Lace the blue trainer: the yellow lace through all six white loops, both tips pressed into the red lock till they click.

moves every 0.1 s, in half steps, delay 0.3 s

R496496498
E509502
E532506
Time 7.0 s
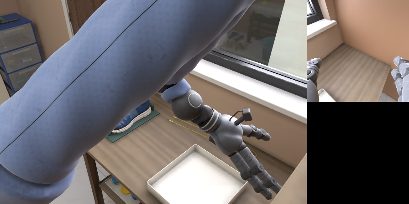C536 R568636367580557482475504403152t500408677i515590678m485590678e530496334

E565513
E598520
E623525
E636527
E635527
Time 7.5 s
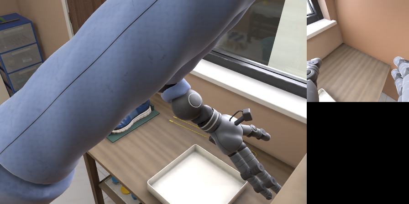C536 R568636367580557482475504403152t500408677i515590678m485590678e530496334

E620524
E593519
E558512
hold
hold
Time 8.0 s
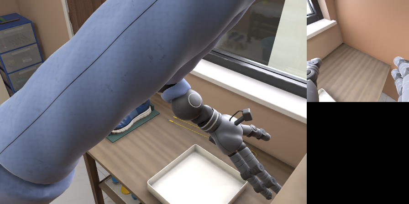C536 R568636367580557482475504403152t500408677i515590678m485590678e530496334

hold
hold
hold
hold
hold
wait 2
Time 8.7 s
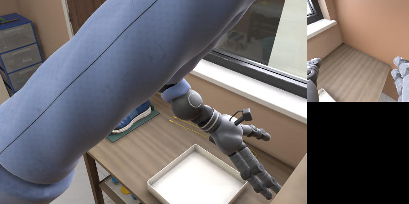C536 R568636367580557482475504403152t500408677i515590678m485590678e530496334

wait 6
Rt500503500i500497500m500497500
Rt500511500i500489500m500489500
Rt500512500i500489500m500489500
Rt500510499i500489499m500489499
Rt500508499i500490499m500490499
Rt500506500i500489500m500489500
Rt500506500i500488500m500488500
Rt500506500i500488500m500488500
Rt500507500i500488500m500488500
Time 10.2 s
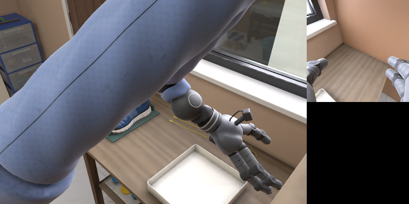C536 R568636367580557482475504403129t500423677i515574678m485574678e530496334

Rt500508500i500488500m500488500
Rt500509500i500488500m500488500
Rt500509500i500488497m500488497
Rt500509500i500488492m500488492
Rt500509500i500488487m500488487
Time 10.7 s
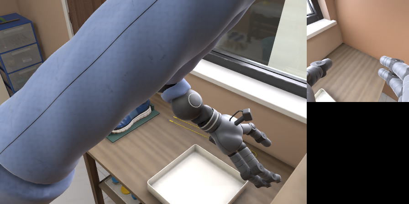C536 R568636367580557482475504403101t500433677i515557678m485557678e530496334

Rt500509500i500488485m500488485
Rt500510498i500489490m500489490
Rt500512491i500490495m500490495
Rt500512486i500491498m500491498
Rt500512484i500489499m500489499
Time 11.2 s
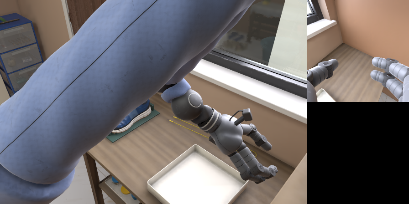C536 R568636367580557482475504403068t500447677i515537665m485537665e530496334

Rt500510490i500494500m500494500
Rt500508495i500495500m500495500
Rt500507499
Rt500506500
Rt500506500
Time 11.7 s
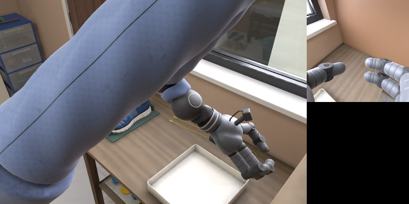C536 R568636367580557482475504403034t500465660i515522660m485522660e530496334

Rt500506500
Rt500505500
Rt500501499i500498499m500498499
Rt500502500i500499500m500499500
Rt500501499
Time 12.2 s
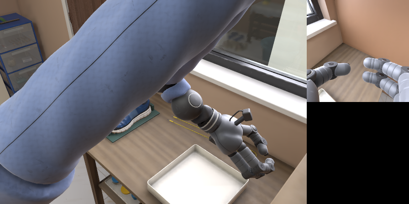C536 R568636367580557482475504403022t500475659i515520660m485520660e530496334

Rt500502500
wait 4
R494496498
R494494498
hold
hold
hold
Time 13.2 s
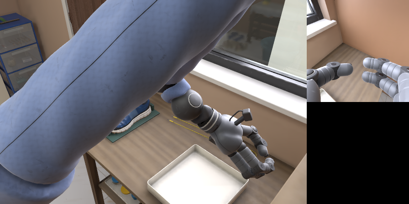C536 R568636367580557482475504403018t500479658i515519660m485519660e530496334

B501501499
B502505497
B504511495
B506516492
B508520489
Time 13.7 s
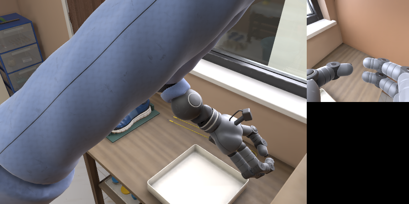C536 R568636367580558482475504403018t500479658i515519660m485519660e530495334

B510525487
B512531484
B513536481
B515540479
B517543478
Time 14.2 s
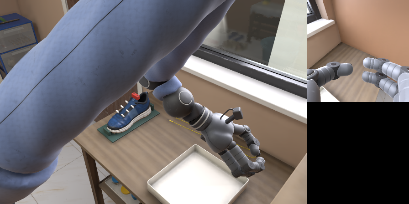C536 R561636368579557479471504404018t500479658i515519660m485519660e523495336

B519547476
B521551474
B522555471
B523558469
B524560468
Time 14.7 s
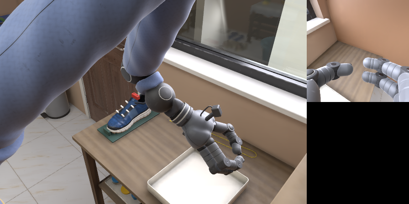C536 R548636369577557472463504407018t500479658i515519660m485519660e508495341

B526562467
B526564467
B527566466
B528568465
B528568464
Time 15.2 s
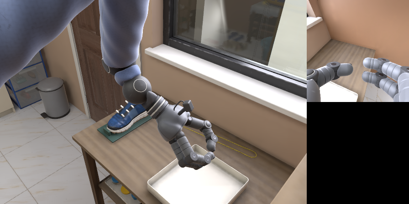C536 R531636373573557463453504412018t500479658i515519660m485519660e488495349

B528569464
B528568464
B528567465
B528567465
B527566465
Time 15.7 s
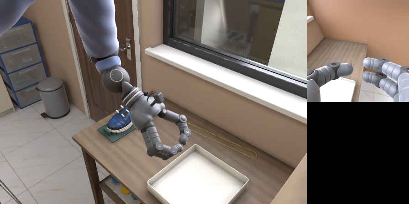C536 R511636381567557454441504419018t500479658i515519660m485519660e466495362

B526564466
B525563467
B524560469
B523557470
B522554472
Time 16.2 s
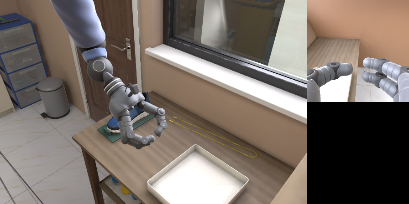C536 R494636390561557445431504428018t500479658i515519660m485519660e446496378

B521551473
B519548475
B517544477
R494496502 B516539480
B514535482
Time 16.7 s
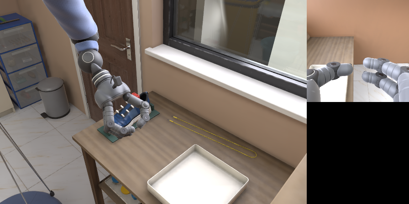C536 R480636399554557439423504436018t500479658i515519660m485519660e431496392

B512531484
B510526486
B508521489
B506516492
B504510495
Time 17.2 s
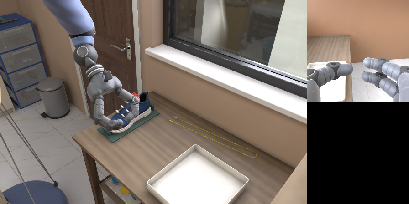C536 R472636406550557435419504441018t500479658i515519660m485519660e422496404

B502505497
hold
hold
hold
hold
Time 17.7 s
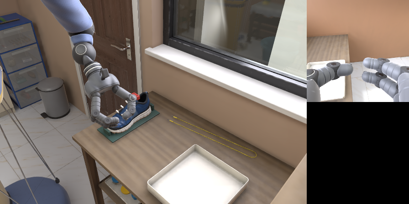C536 R469636409548557434418504443018t500479658i515519660m485519660e419496408

hold
R496496502
hold
R497496499
R497496497502502499500
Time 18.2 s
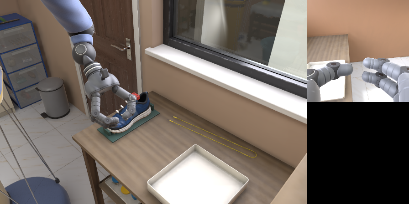C536 R469636409548557434418504443018t500479658i515519660m485519660e419495409

R497494497
R497494497501502497500
R496494495501504497500
R496492495501504497500
R497492493503504497500
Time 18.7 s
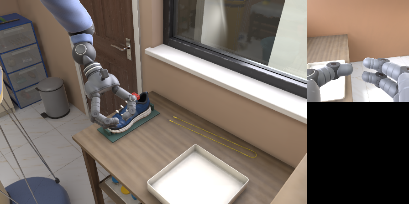C536 R469635408548558434417505444018t500479658i515519660m485519660e418495407

R496492491503504497500
R496490491504506498500
R496490491506506498500
R495490489505506496500
R495490487505506496500
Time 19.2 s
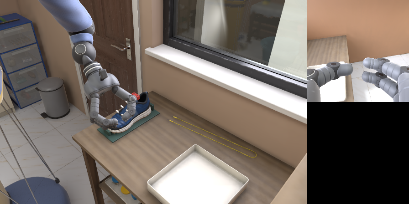C536 R469634405547558433415508448018t500479658i515519660m485519660e417495404

R495490489505506496500
R495490487505508496500
R494490485505508496500e486500477
R496490484507508495500
R496490484507510495500
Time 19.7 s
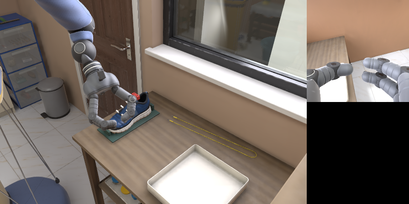C536 R469632402544560434413513453018t500479658i515519660m485519660e413494398

R495490483507510495500
R495490483507510495500
R493490483509510494500
R493492483509510494500
R493492483509512494500
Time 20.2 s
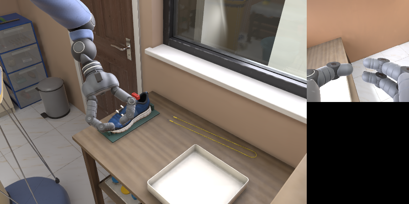C536 R469631397541563434409519462018t500479658i515519660m485519660e408494391

R493492483510512494500
R492492481510512494500
R492494481510512494500e479510463
R492494481510512494500
R491496482510512494500
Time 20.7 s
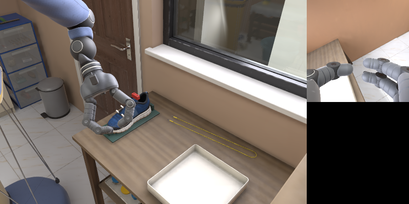C536 R468629392538566435407527474018t500479658i515519660m485519660e402494382

R491496484510512494500
R493496483512514493500
R493498483513514495500
R491500484513514495500
R490500487512514493500
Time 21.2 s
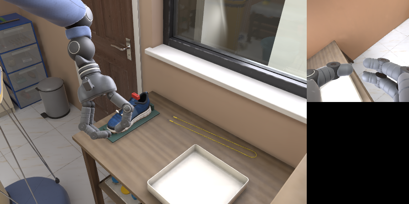C536 R466629386534571438407535488018t500479658i515519660m485519660e395496372

R493500488514512492500
R494502490515512494500
R492504490516514496500
R493506492515514494500
R493508494515514494500
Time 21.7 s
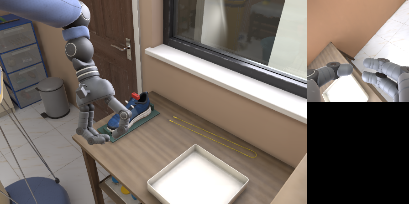C536 R465630382531577444409541505018t500479658i515519660m485519660e387501361

R494506496517514495500
R494508496517514495500e473544450
R497508497517512495500e476548452
R498510501517514495500e477546455
R498510505517514495500e479546459
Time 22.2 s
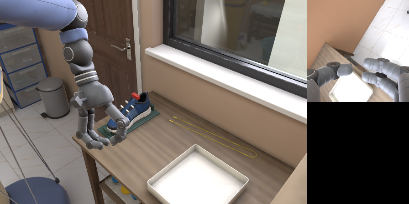C536 R464633380528583452413543524018t500479658i515519660m485519660e380507351

R499512507517512495500e480548461
R499512509519512494500e480550461
R500512511520512496500e482552462
R502512514520512496500e486554465
R503512518520512496500e490554470
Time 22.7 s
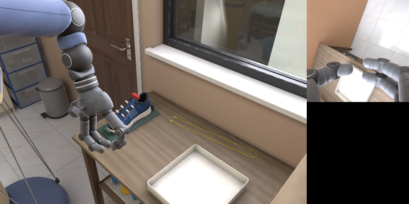C536 R464637381527589464419541541018t500479658i515519660m485519660e374518340

R505512522520512496500e490556470
R505512524521510498500e491558471
R508512525521510498500e494558474
R509510529521510498500e496558476
R509508533521510498500e497556477
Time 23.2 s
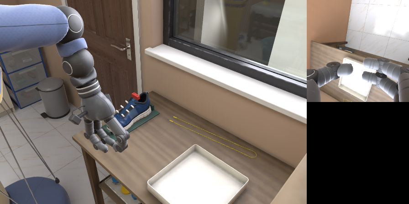C536 R466641386526594478426534558018t500479658i515519660m485519660e370531331

R511508537521510498500e499554481
R514508540521508498500e499556481
R515506541521508498500e505556487
R514502544522508500500e506552489
R514502546522506500500e507550491
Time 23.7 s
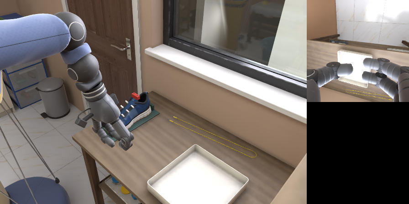C536 R469645394526596495432522570018t500479658i515519660m485519660e369546325

R516498550522506500500e511546495
R517496553522506500500e511546495
R516496556522504500500e514550498
R518492560522502500500e519542503
R518488560520504501500e522536506
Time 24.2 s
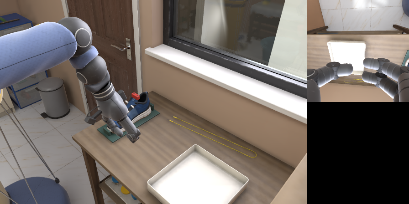C536 R474646407526596512437507577018t500479658i515519660m485519660e372561323

R519486562520504501500e522536506
R518484564520502501500e522538506
R518480564520500502500e525534509
R516480565520500502500e526530511
R515480567519502503500
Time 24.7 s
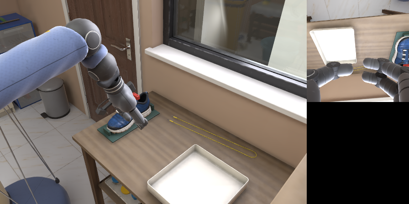C536 R480644423526592529440491580018t500479658i515519660m485519660e379575324

R513480568517502504500
R511482565517500504500
R509486563516500507500
R504488563515502509500
R502492562513502510500
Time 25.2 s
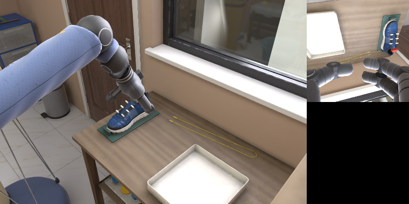C536 R485639442523587544441476577018t500479658i515519660m485519660e389585328

R501496560509502511500e532500519
R498498559507502512500e530486520
R496498564509502516500e541486526
R493502574508502519500e549494534
R493506574506504519500e552496537
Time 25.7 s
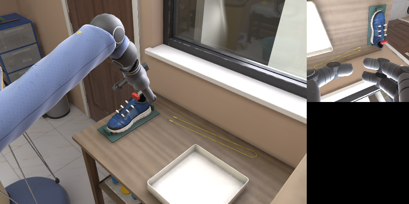C536 R486638456517583553445463575018t500479658i515519660m485519660e399593335

R492506566503504518500e542500535
R491502553502502514500e536500531
R489500548502502514500e535494529
R489498548499502513500e534488531
R491498547499504513500e536488531
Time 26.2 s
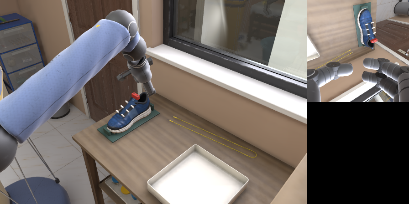C536 R485640473506582556454452575018t500479658i515519660m485519660e410591343

R491496547497504514500e536490535
R490494545496502512500e535482533
R491494542496502510500e531480533
R490492539496504510500e527480530
R491490536494504511500e530474531
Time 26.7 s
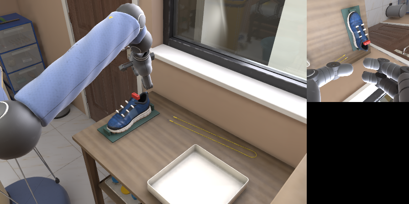C536 R483640486496583555462447576018t500479658i515519660m485519660e420589352

R493488535493504509500e529472534
R492490533493504509500e525470531
R491492530493504509500e523470534
R493488526490506508500e523468530
R495486526490506508500e523466534
